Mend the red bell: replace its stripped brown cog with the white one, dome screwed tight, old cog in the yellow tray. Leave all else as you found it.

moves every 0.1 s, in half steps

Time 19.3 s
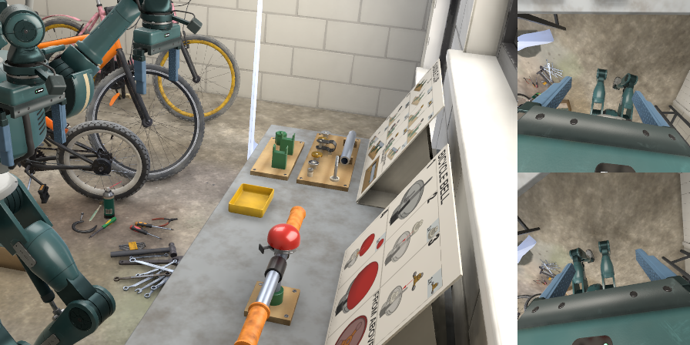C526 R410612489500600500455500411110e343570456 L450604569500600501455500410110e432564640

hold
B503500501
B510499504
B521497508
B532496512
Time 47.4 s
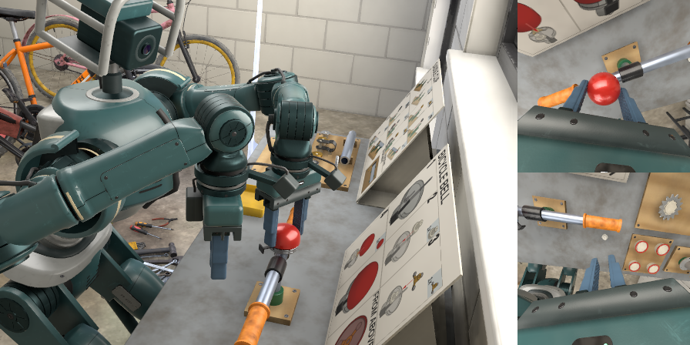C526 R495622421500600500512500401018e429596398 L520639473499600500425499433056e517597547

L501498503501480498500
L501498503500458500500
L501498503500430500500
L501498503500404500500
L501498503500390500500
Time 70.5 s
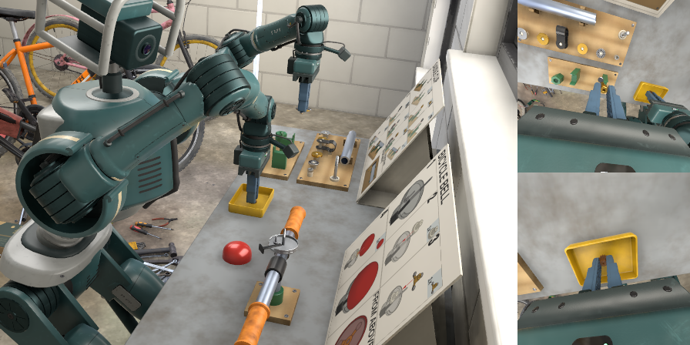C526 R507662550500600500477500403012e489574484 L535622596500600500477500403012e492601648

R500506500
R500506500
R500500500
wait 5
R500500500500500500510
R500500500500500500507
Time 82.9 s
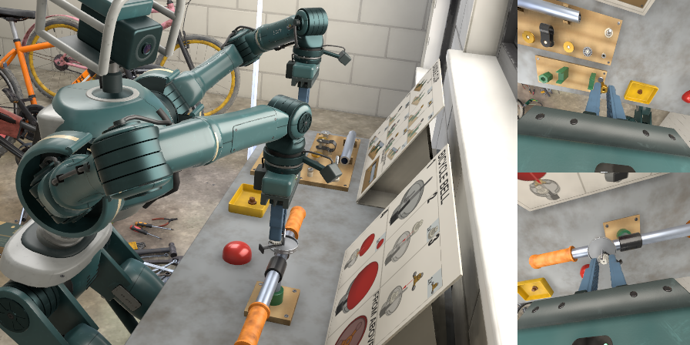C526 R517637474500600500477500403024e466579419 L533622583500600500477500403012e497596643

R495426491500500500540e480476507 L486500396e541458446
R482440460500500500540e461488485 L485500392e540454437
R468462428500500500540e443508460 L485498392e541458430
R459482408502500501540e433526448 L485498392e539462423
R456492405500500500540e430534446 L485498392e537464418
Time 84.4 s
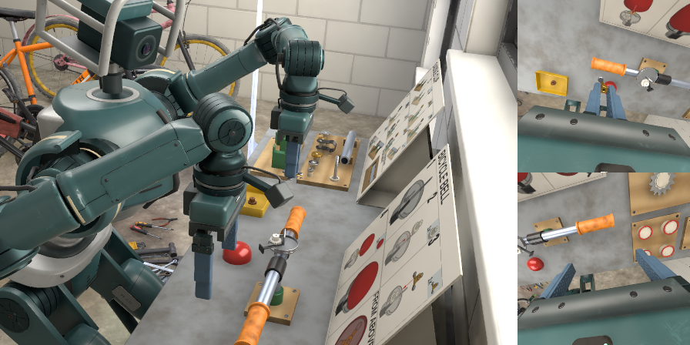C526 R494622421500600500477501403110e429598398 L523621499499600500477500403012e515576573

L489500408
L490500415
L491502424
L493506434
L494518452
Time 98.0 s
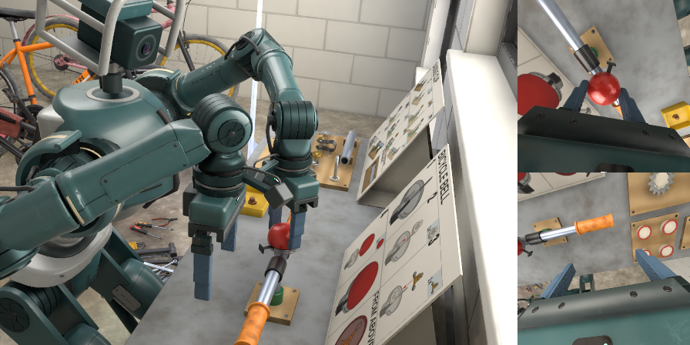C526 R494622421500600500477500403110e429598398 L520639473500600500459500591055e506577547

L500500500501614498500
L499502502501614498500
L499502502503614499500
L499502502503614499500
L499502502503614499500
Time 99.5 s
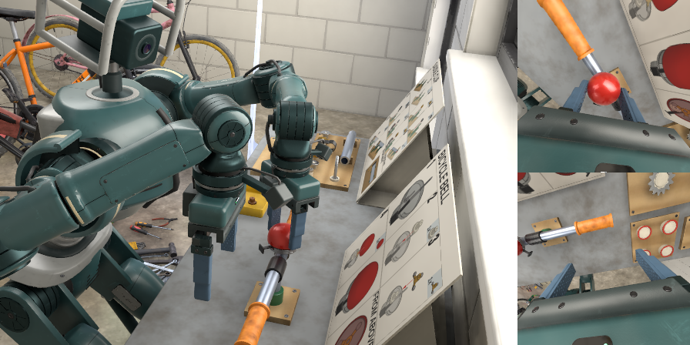C526 R494622421500600500477500403110e429597398 L520639473500600500544500410055e515592547

L499504502500614500500
L499504502500616500500
L499504502500614500500
L499504502500610500500
L499504502500592500500
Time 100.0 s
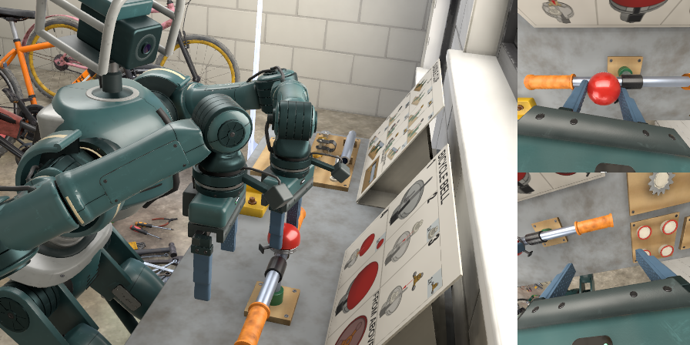C526 R494622421500600500477500403110e429597398 L520639473500600500446500416055e517596547

L499504502502566501500e498498499
L499504502502536501500
hold
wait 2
L500500500500500500500
hold
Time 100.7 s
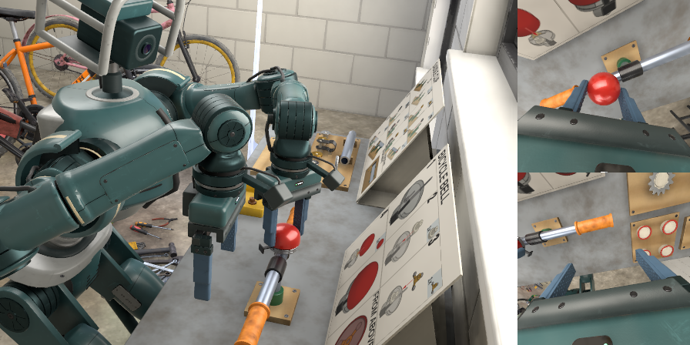C526 R494622421500600500477500403110e429598398 L520639473500600500422500437055e517596547

hold
hold
L500500500500500500511
hold
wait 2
L500500500500490500500
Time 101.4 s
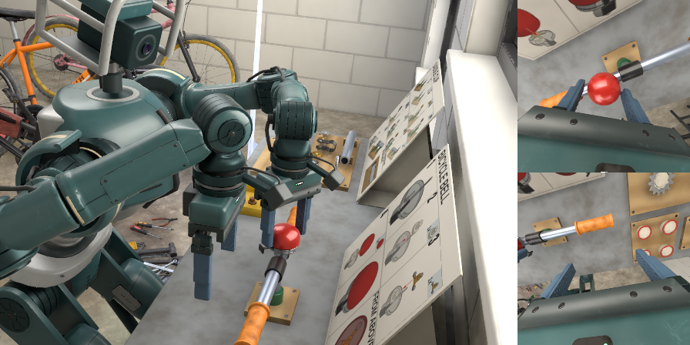C526 R494622421500600500477500403110e429598398 L520639473500600500422500437066e517595547

L500502500500470500500
L499504502500442500500
L499502502500414500500
L500500500500396500500
L500500500500388500500
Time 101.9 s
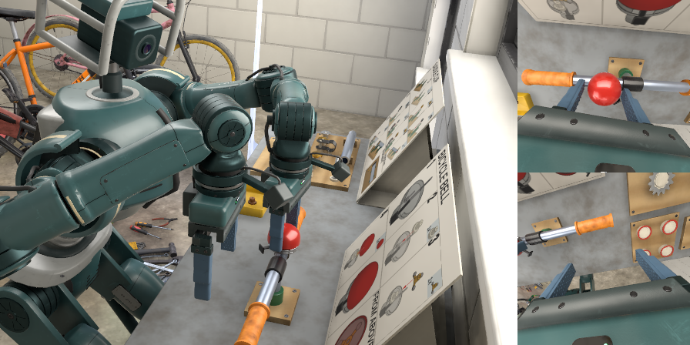C526 R494622421500600500477500403110e429598398 L520639473500600500471500404066e516594547

L500500500500386500500
L500500500500386500500
L500500500498386499500
L500500500498386499500
L500500500499386502500e491480501
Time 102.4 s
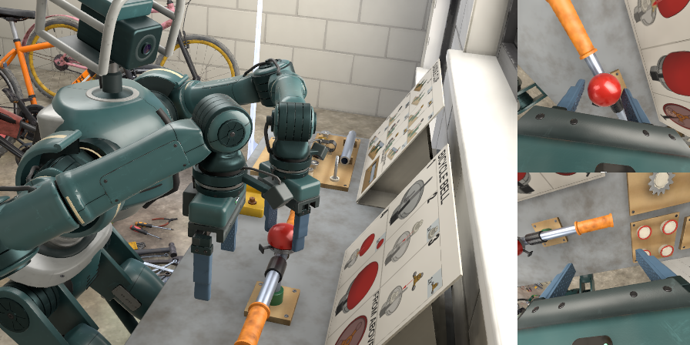C526 R494622421500600500477500403110e429598398 L519639473500600500568500426066e515591548

L501498498499386502500
L500498500498386499500
L500500500498388499500
L500500500500388500500
L500500500500386500500
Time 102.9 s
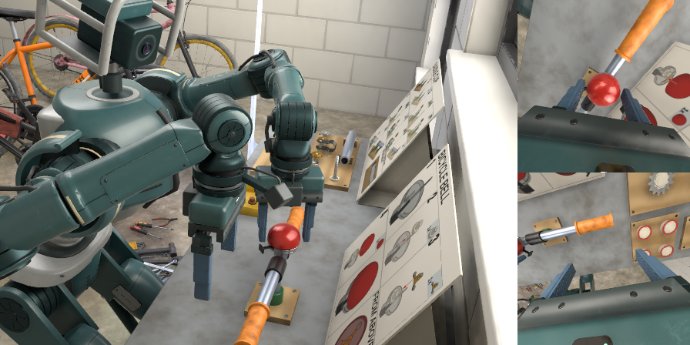C526 R494622421500600500477500403110e429598398 L520639473500600500598500520066e513586548

L500500500500386500500
L500500500500386500500
L500500500499386502500
L500500500498386499500e483474499
L500498500498386499500
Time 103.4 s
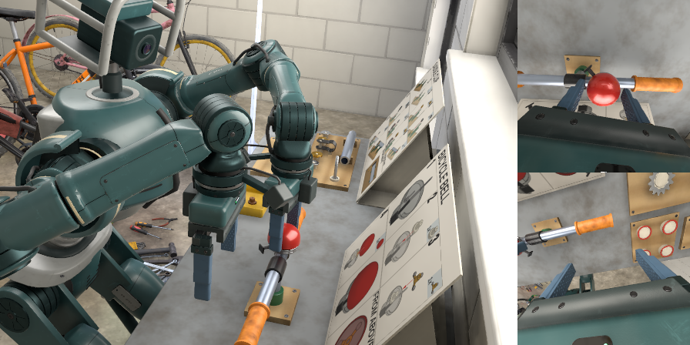C526 R494622421500600500477500403110e429597398 L520639473500600500532500595066e509581547

L500498500500388500500
L500500500499388502500
L501500498500386500500
L500500500500394500500
L500500500500416500500
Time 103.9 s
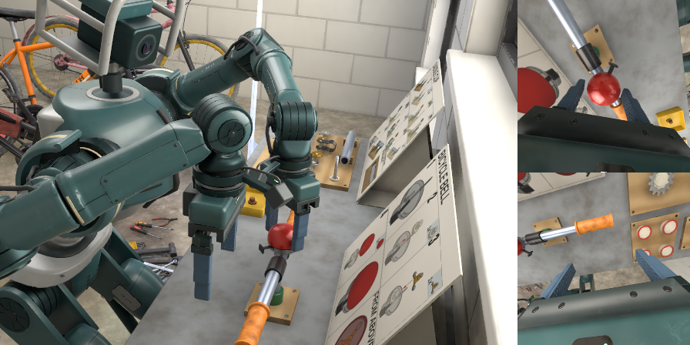C526 R494622421500600500477500403110e429597398 L520639473500600500436500577066e504576546

L500500500500444500500
L500500500500474500500
hold
L500500500500500500500
L500500500500500500479
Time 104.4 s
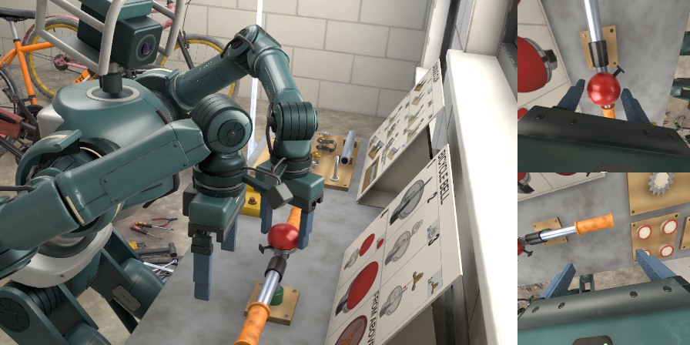C526 R494622421500600500477500403110e429597398 L520639473500600500419500558066e503575546

hold
hold
hold
L500500500500508500500
L500500500500530500500
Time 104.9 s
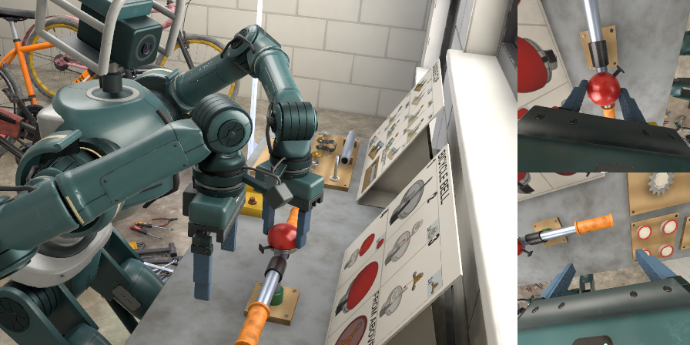C526 R494622421500600500477500403110e429597398 L520639473500600500420500560057e503575546

L500500500500558500500
L500500500500586500500
L500500500500604500500e515514506
L500500500500612500500
L500500500500614500500
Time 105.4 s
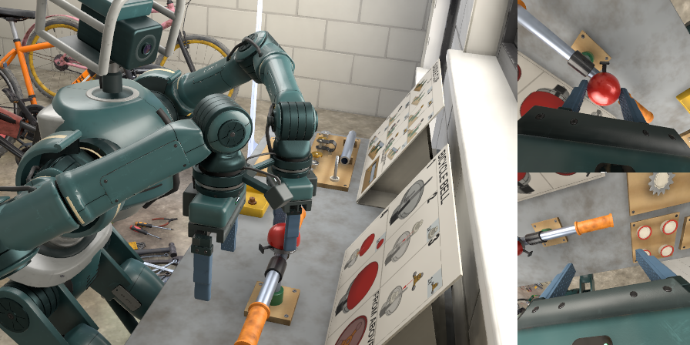C526 R494622421500600500477500403110e429598398 L520639473500600500485500599057e507578547

L499500502500614500500
L499500502502602501500
L499500502503574499500
L499500502501548498500
L499500502501538498500
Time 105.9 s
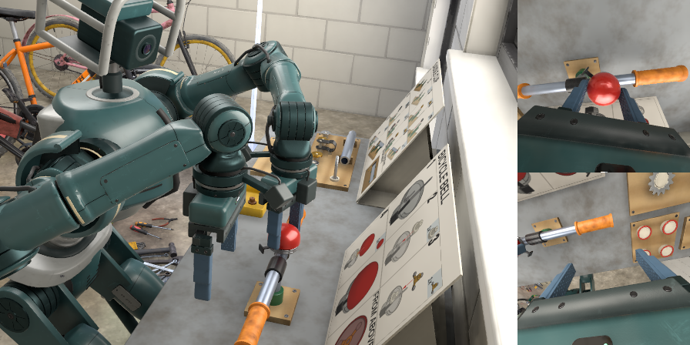C526 R494622421500600500477500403110e429598398 L520639473500600499559501581057e511583548

L499500502503538499500
L499500502502538501500
L499502502503548499500
L499502502503576499500
L499502502503602499500
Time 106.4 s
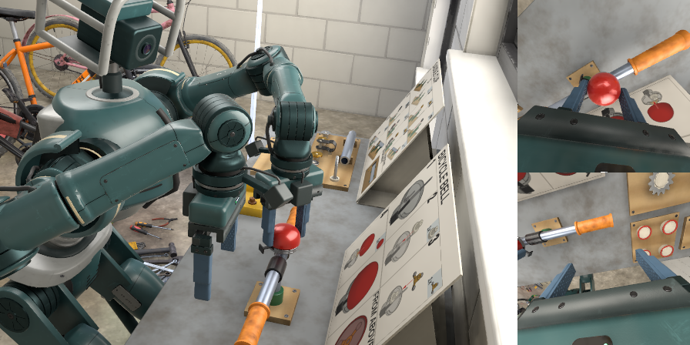C526 R494622421500600500477500403110e429598398 L520639473500600499589501546057e512585548

L499502502503612499500
L499502502501614498500
L499502502501614498500e504510500
L499502502501614498500
L499502502501614498500
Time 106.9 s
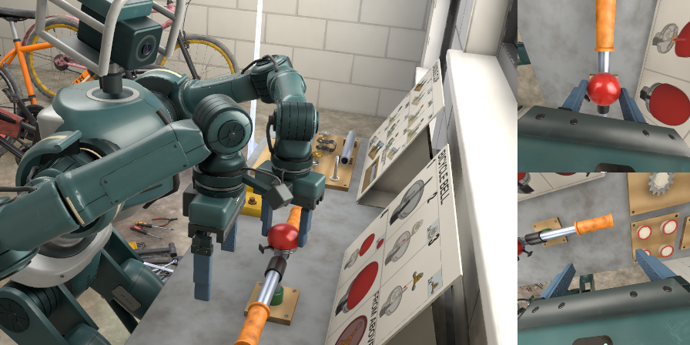C526 R494622421500600500477500403110e429598398 L520639473499600500585501448057e514589548

L499502502501614498500
L499502502501614498500
L499502502501614498500
L499502502501614498500
L499502502500614500500
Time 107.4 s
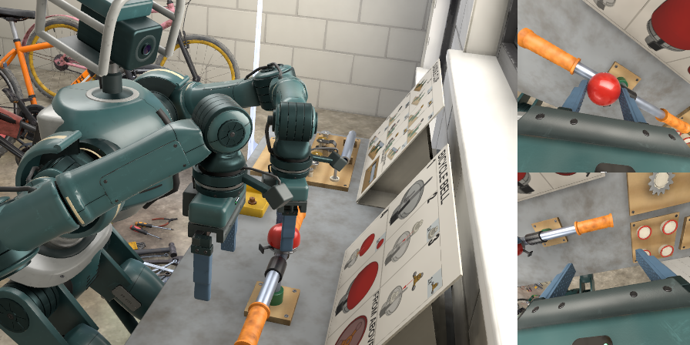C526 R494622421500600500477500403110e429598398 L520639473500600500498500400057e516594547

L499502502500614500500
L499504502500606500500
L499504502500584500500
L499504502502558501500
L499504502502528501500
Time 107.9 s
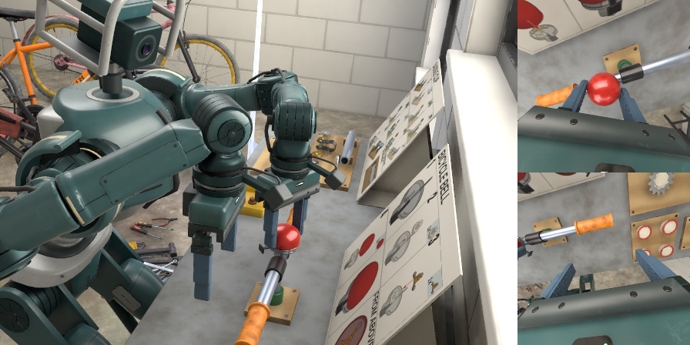C526 R494622421500600500477500403110e429598398 L520639473500600500425500434057e517597547

hold
hold
L500500500500500500500
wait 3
L500500500500500500510
L500500500500500500509
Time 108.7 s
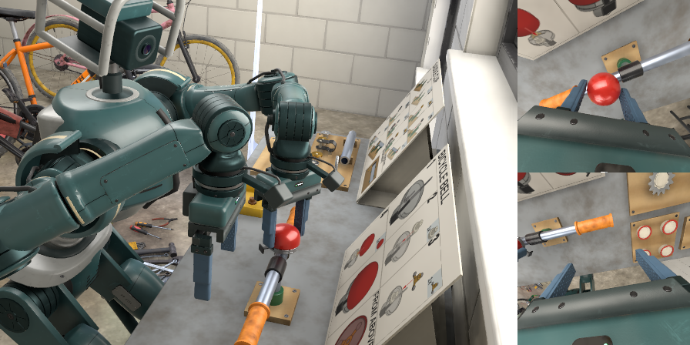C526 R494622421500600500477500403110e429598398 L520639473500600500423500437064e517597547

hold
hold
hold
L500500500500486500500
L499502502500462500500
L499502502500434500500
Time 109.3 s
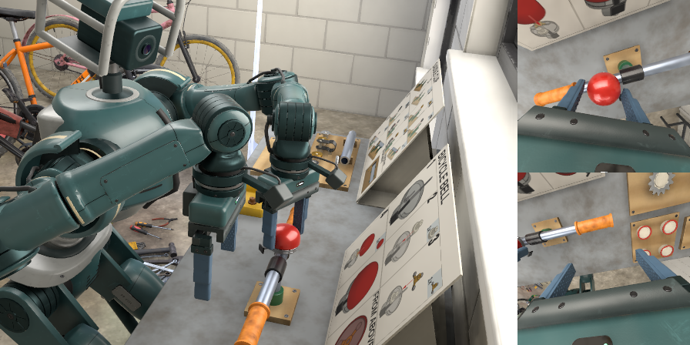C526 R494622421500600500477500403110e429598398 L519639473500600500436500423066e517596547

L500502500500408500500
L500500500500392500500
L500500500499386502500
L500500500500386500500
L500500500500386500500
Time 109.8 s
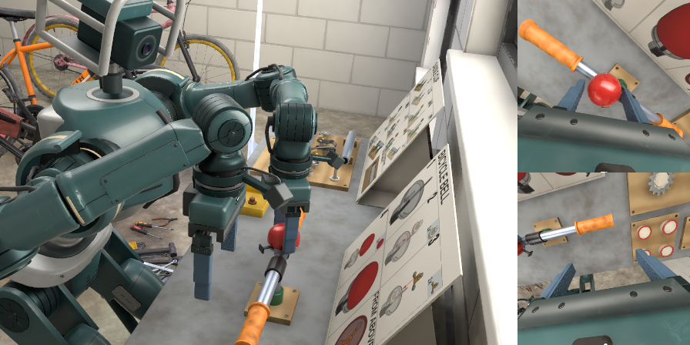C526 R494622421500600500477500403110e429598398 L520639473500600501528501404066e516594547

L498500499498386499500
L500500500498386499500
L500500500500388500500
L501500498500388500500e489480500
L501500498498386499500
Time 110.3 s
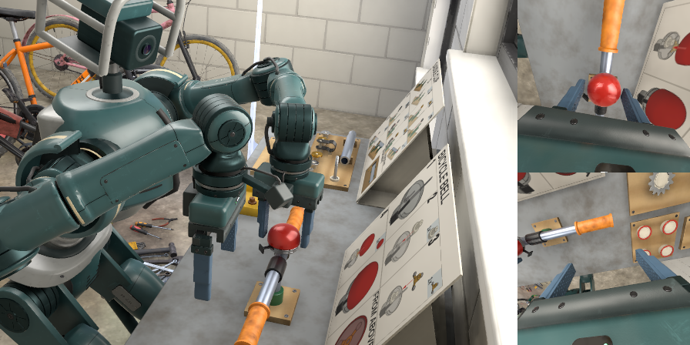C526 R494622421500600500477500403110e429598398 L520639473500600500597500475066e514590547

L500498500498386499500
L499500502499386502500
L500500500499386502500
L500500500500386500500
L500498500500388500500
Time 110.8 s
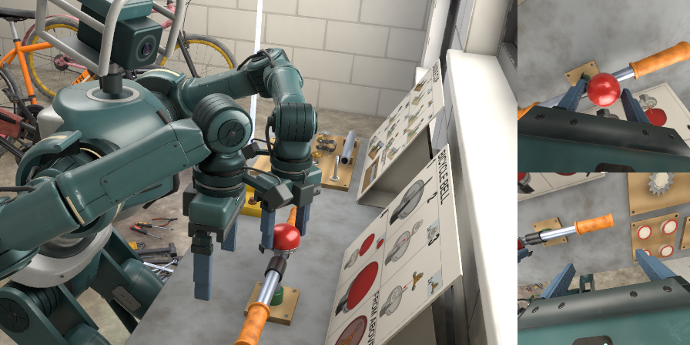C526 R494622421500600500477500403110e429598398 L519639473500600500570500571066e512586548

L500500500498388499500
L500500500498386499500e483474499
L500500500500386500500
L500498500500386500500
L500498500499386502500
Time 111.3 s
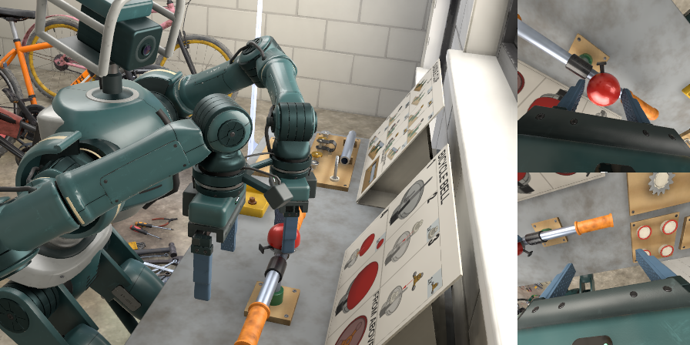C526 R494622421500600500477500403110e429598398 L519639473500600500475500597066e508580547

L500500500499386502500
L500500500500402500500
L500500500500424500500
L500500500500452500500
hold
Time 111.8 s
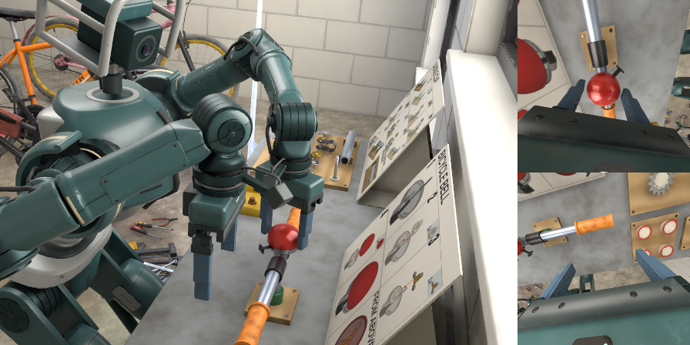C526 R494622421500600500477500403110e429598398 L520639473500600500419500558066e505577546

L500500500500496500500
L500500500500500500479
hold
hold
hold
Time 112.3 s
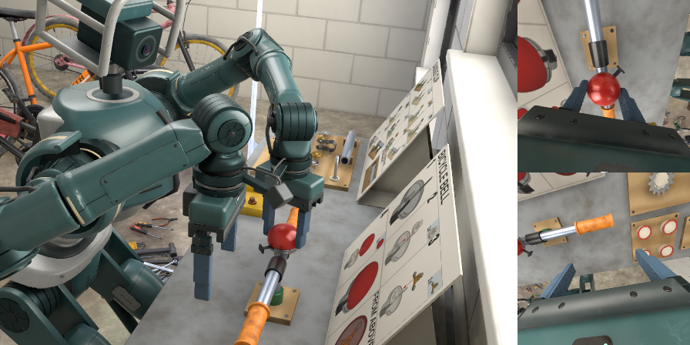C526 R494622421500600500477500403110e429598398 L520639473500600500418500558056e505576546

hold
L500500500500516500500
L500500500500538500500
L500500500500566500500
L500500500500592500500
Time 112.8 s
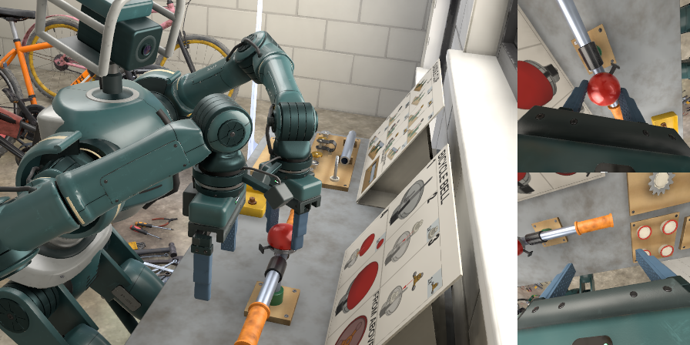C526 R494622421500600500477500403110e429598398 L520639473500600500443500582055e506578547

L500500500500608500500
L500500500500612500500
L499500502501614498500
L499502502501614498500
L499502502503614499500
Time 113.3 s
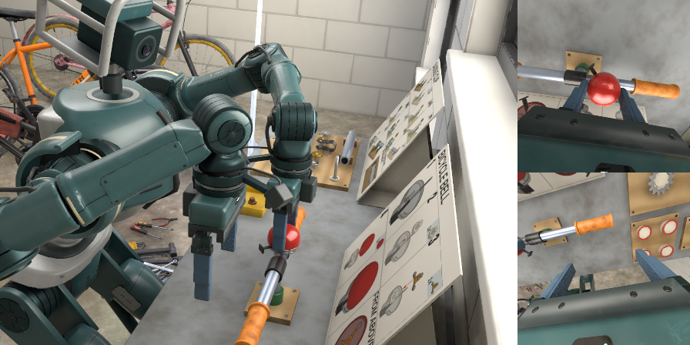C526 R494622421500600500477500403110e429598398 L520639473500600499541501591055e511583548

L499502502503614499500e509514499
L499502502503614499500
L499502502503614499500
L499502502503614499500
L499502502501614498500
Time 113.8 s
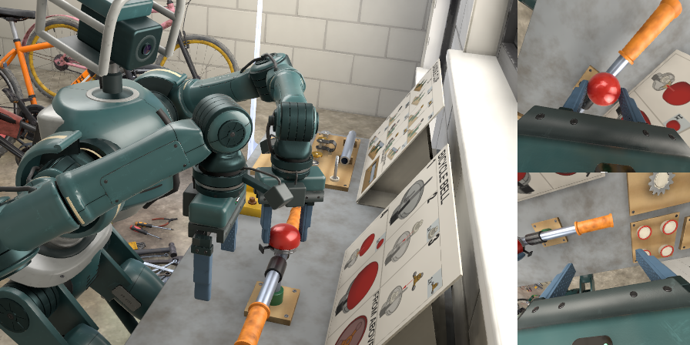C526 R494622421500600500477500403110e429598398 L520639473499600499599501511055e514588548

L499502502501614498500
L499502502502614496500
L499502502502614496500
L499502502501614498500
L499502502501614498500
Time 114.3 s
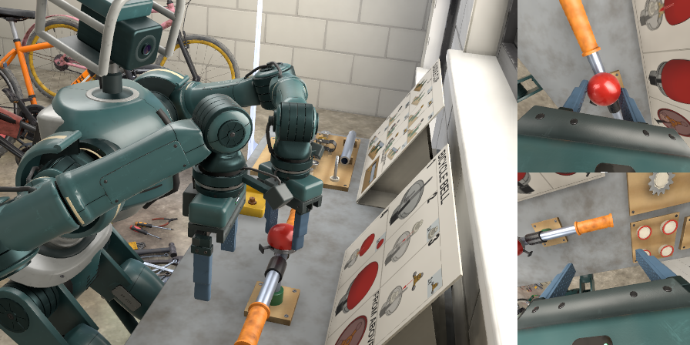C526 R494622421500600500477500403110e429598398 L520639473499600500560501420055e516593547

L499502502501614498500
L499504502501594498500
L499504502500564500500
L499504502500544500500
L499504502500540500500
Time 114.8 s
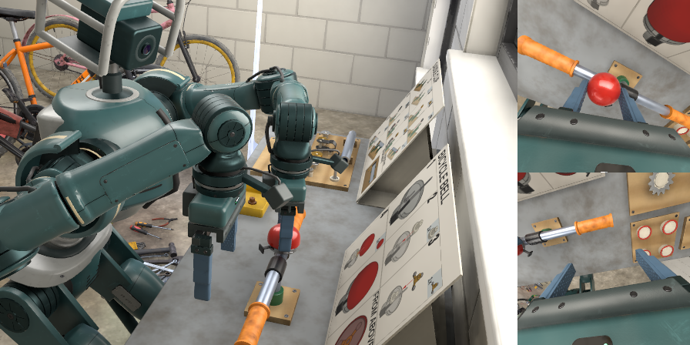C526 R494622421500600500477500403110e429598398 L520639473500600500497500400055e517595547

L499504502500538500500
L499504502500538500500
L499504502500556500500
L499504502500586500500e502502501
L499504502500592500500
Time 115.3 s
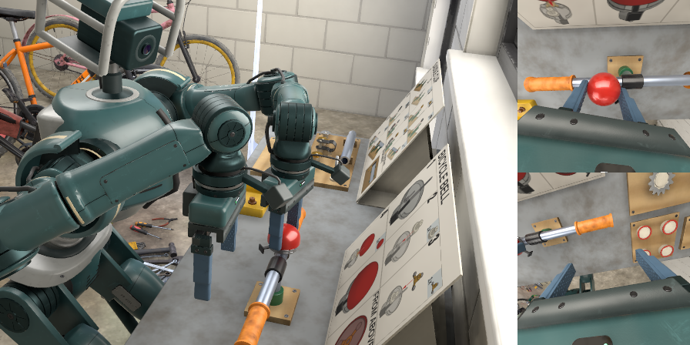C526 R494622421500600500477500403110e429598398 L520639473500600500444500417055e517596547

L499504502500576500500
L499504502500548500500
hold
hold
L500500500500500500500
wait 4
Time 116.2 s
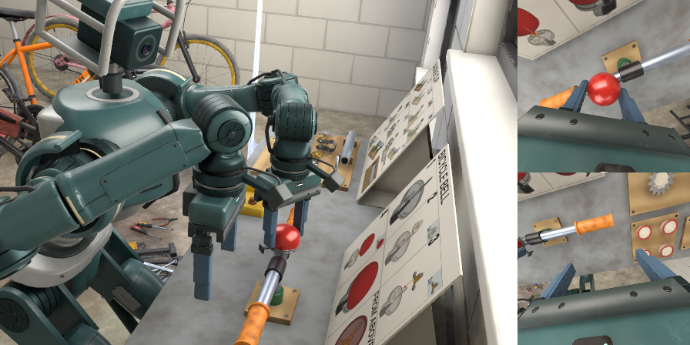C526 R494622421500600500477500403110e429598398 L520639473500600500423500437055e517597547

L500500500500500500511
hold
hold
hold
L500500500500490500500
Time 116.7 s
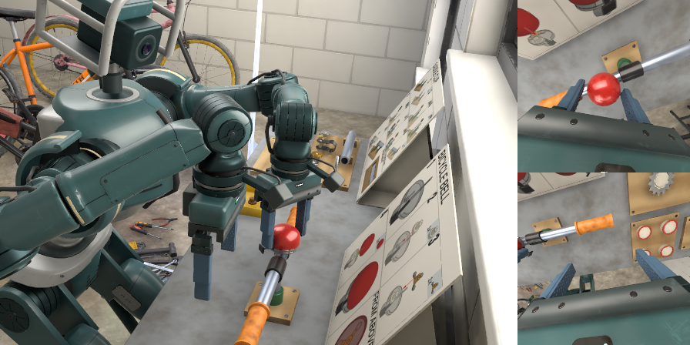C526 R494622421500600500477500403110e429598398 L520639473500600500423500436066e517597547

L499502502500468500500
L499504502500440500500
L500502500500412500500
L500500500500394500500
L500500500500388500500
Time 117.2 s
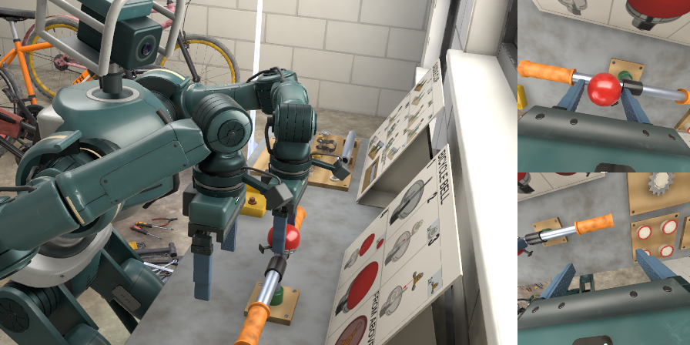C526 R494622421500600500477500403110e429598398 L519640473500600500483500401066e517596547

L500500500500386500500
L500500500498386499500
L500500500498386499500
L500500500500386500500
L501500498500386500500
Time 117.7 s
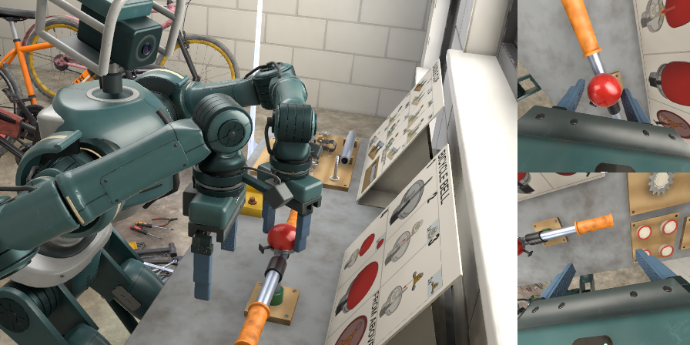C526 R494622421500600500477500403110e429598398 L519640473500600500576500435066e516593548

L500500500498386499500
L500500500498386499500e492478503
L500498500499386502500
L500498500499388502500
L500500500500388500500
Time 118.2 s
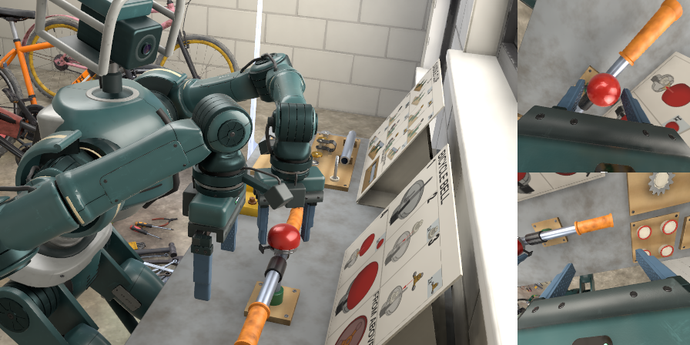C526 R494622421500600500477500403110e429598398 L520640473500600500595500532066e514588548

L500500500500386500500
L500500500498386499500
L500500500498386499500
L500500500500386500500
L500500500500386500500e482476497
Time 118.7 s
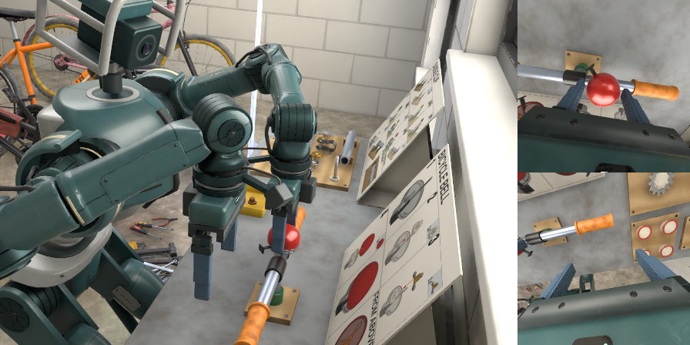C526 R494622421500600500477500403110e429598398 L519640473500600500520500598066e511584548

L500500500500386500500
L500498500500388500500
L500498500497388501500
L500500500497398501500
L500500500500418500500
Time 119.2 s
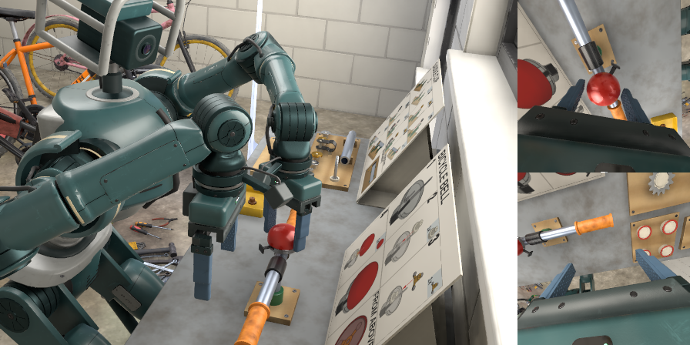C526 R494622421500600500477500403110e429598398 L520640473500600500430500571066e507578547

L500500500502446501500
L500500500500474500500
hold
hold
L500500500500502500479
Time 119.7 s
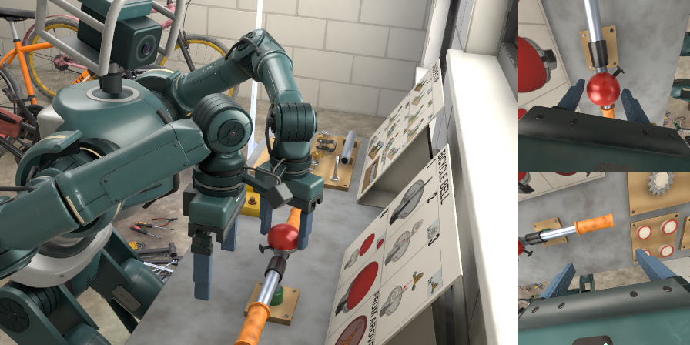C526 R494622421500600500477500403110e429598398 L519640473500600500418500558066e506577547

hold
hold
hold
L500500500500510500500
L500500500500532500500
